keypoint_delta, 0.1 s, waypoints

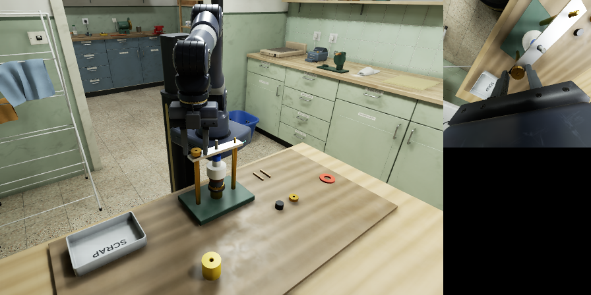R -63 334 594, 0 100 0, 100 0 2, 38. Base. Camera 1360, 0 48 88, 100 -1 0

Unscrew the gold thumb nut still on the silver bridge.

R501500500519499546478499455 B500500500
